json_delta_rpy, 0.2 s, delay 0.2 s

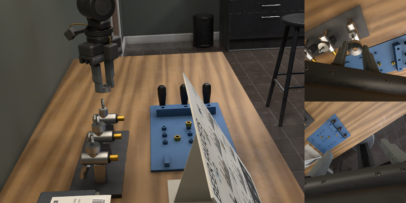R 457 20 511, 0 0 -100, 0 -100 0, 110. L 559 417 171, -1 0 -100, -26 -97 0, 32. Camera 67 1291 552, 35 -85 -40, -93 -36 -5

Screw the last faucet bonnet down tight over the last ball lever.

{"left": {"position": {"x": 1.4, "y": 0.2, "z": -1.2}, "grip": 0.00}}
